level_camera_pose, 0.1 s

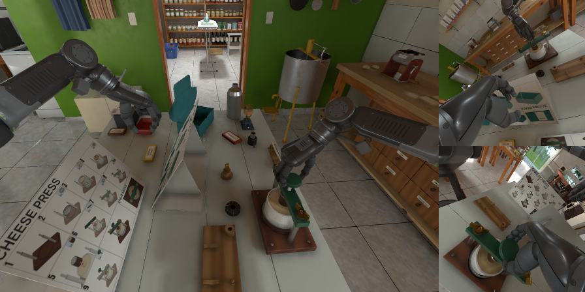R 218 450 412, 1 100 0, -97 1 -26, 47, tips 14 17 124, 24 79 126, 6 78 125, -10 41 57, -22 41 52. L -222 328 499, 0 100 0, -95 0 -30, 31, tips 15 -24 124, 23 -70 125, 6 -70 125, -10 -40 66, -22 -40 59. Base. Camera 665, 0 62 78, 100 0 0
R555613353501600500403501474047t500500500i500500500m500500500r500500500l500500500 L445582375500600500405500470031t500500500i500500500m500500500r500500500l500500500 B500500500

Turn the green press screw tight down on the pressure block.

R555613353501600501403500523032t504517497i499489499m499490498r500501499l500500499 Lr500500499
